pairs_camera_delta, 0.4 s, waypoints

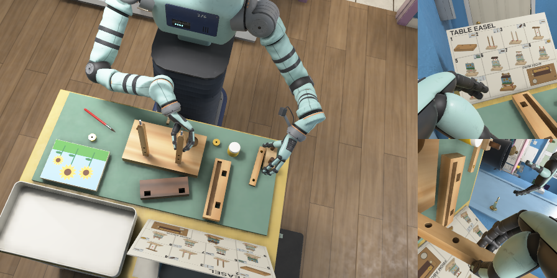R -95 29 1223, -21 98 2, 98 21 0, 15, tips 12 26 104, 20 53 105, 6 54 105. L 187 64 1224, -68 35 64, 5 -85 52, 81, tips 13 10 103, 20 -89 104, 5 -90 105. Base. Camera 1312, 9 -40 -91

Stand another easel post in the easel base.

R: position x=-4 y=+1 z=+13 rotation rx=-1.6 ry=+0.6 rz=-0.8 grip=-15 thumb thumb_x=+3 thumb_y=+19 thumb_z=-7 index index_x=-1 index_y=-10 index_z=-3 middle middle_x=-1 middle_y=-10 middle_z=-4 | L: position x=+0 y=+0 z=+0 thumb thumb_x=+0 thumb_y=+0 thumb_z=+0 | base forward=+0 left=+0 turn_left=+0.0
